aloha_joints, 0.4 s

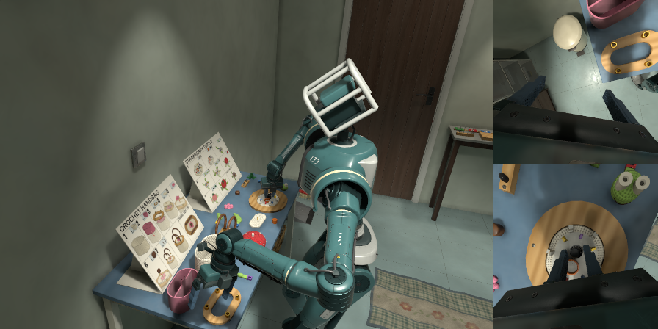R joints 32 86 -78 121 -141 66 129, 276 -449 35, 10 -33 -94, -96 -27 0, 29. L joints 31 79 -37 115 -116 80 -15, 426 417 189, 28 13 -95, -70 -65 -30, 110. Torso joints 420. Base. Camera 256 1146 1003, 8 -89 -45, -100 -10 2
[0.548, 1.373, -0.641, 2.012, -2.025, 1.396, -0.263, 1.00, 0.560, 1.502, -1.361, 2.121, -2.458, 1.151, 2.255, 0.27, 0.420, 0.000, 0.000, 0.000]

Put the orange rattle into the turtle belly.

[0.547, 1.373, -0.641, 2.011, -2.025, 1.395, -0.263, 1.00, 0.597, 1.564, -1.314, 2.233, -2.389, 1.223, 2.225, 0.27, 0.420, 0.000, 0.000, 0.000]
